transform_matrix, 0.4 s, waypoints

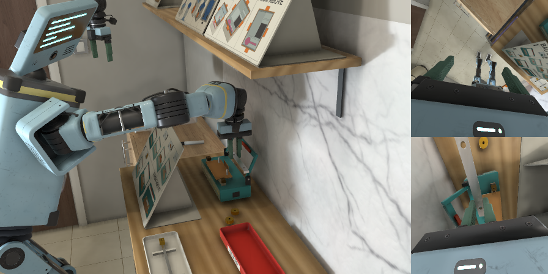R 572 -442 164, 0 1 -100, -88 47 1, 17. L 451 193 455, 0 0 -100, 0 -100 0, 110. Base. Camera -401 -1426 799, 60 70 -38, 74 -67 -5
right matrix: -0.468 -0.884 -0.003 0.572 -0.884 0.468 0.007 -0.442 -0.005 0.006 -1.000 0.164; gripper: 0.017
left matrix: 1.000 0.000 0.000 0.451 0.000 -1.000 -0.001 0.193 0.000 0.001 -1.000 0.455; gripper: 0.110
base: 0.000 0.000 0.000

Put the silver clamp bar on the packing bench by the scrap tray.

right matrix: -0.460 -0.888 0.000 0.527 -0.888 0.460 -0.001 -0.553 0.000 0.000 -1.000 0.159; gripper: 0.000
left matrix: 1.000 0.000 0.000 0.451 0.000 -1.000 -0.001 0.192 0.000 0.001 -1.000 0.455
